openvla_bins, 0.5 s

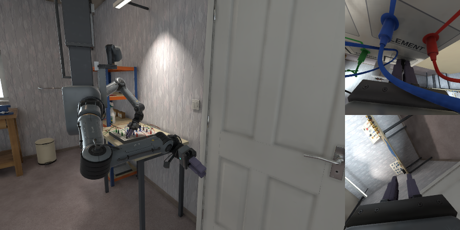R 119 229 702, 60 44 -66, 9 79 61, 25. L -397 184 1541, -41 85 -33, 78 14 -61, 10. Base. Camera 1355, 2 -98 -20

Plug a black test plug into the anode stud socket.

128 128 128 128 128 128 69 129 123 127 128 128 128 1 128 128 128
